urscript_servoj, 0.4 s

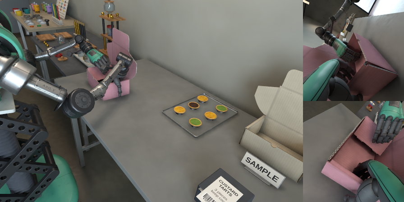R joints 54 21 -41 80 64 -89 -52, 533 -77 23, 0 -18 -98, 3 98 -18, 48, tips 15 15 124, 21 78 125, 4 78 125, -13 79 122, -27 81 109. L joints 30 29 -15 101 75 -73 -75, 536 123 66, 41 -22 -89, 2 97 -23, 45, tips 15 -15 124, 21 -78 125, 4 -72 126, -12 -70 122, -28 -74 110. Torso joints 216. Base. Camera 118 -959 594, 50 68 -54, 82 -56 5
servoj([0.9419, 0.3641, -0.7074, 1.3993, 1.1123, -1.5471, -0.9065]) # right
rq_move(128) # right
set_thumb([0.015, 0.015, 0.124]) # right
set_index([0.021, 0.078, 0.125]) # right
set_middle([0.004, 0.078, 0.125]) # right
set_ring([-0.013, 0.079, 0.122]) # right
set_little([-0.027, 0.081, 0.109]) # right
servoj([0.5171, 0.5059, -0.2559, 1.7574, 1.3006, -1.2716, -1.3168]) # left
rq_move(135) # left
set_thumb([0.015, -0.015, 0.124]) # left
set_index([0.021, -0.078, 0.125]) # left
set_middle([0.004, -0.072, 0.126]) # left
set_ring([-0.012, -0.070, 0.122]) # left
set_little([-0.028, -0.074, 0.110]) # left
set_torso([0.216])
set_base([0.000, 0.000, 0.0000])

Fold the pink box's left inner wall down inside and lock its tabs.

servoj([0.9387, 0.3570, -0.7265, 1.3828, 1.0900, -1.5358, -0.9074]) # right
rq_move(112) # right
set_thumb([0.015, 0.017, 0.124]) # right
set_index([0.021, 0.093, 0.125]) # right
set_middle([0.004, 0.079, 0.125]) # right
servoj([0.5033, 0.5187, -0.2637, 1.7508, 1.2716, -1.2534, -1.3461]) # left
rq_move(171) # left
set_thumb([0.015, -0.024, 0.123]) # left
set_index([0.021, -0.072, 0.125]) # left
set_middle([0.004, -0.069, 0.125]) # left
set_ring([-0.012, -0.067, 0.122]) # left
set_little([-0.028, -0.070, 0.110]) # left
set_base([0.000, 0.000, 0.0001])
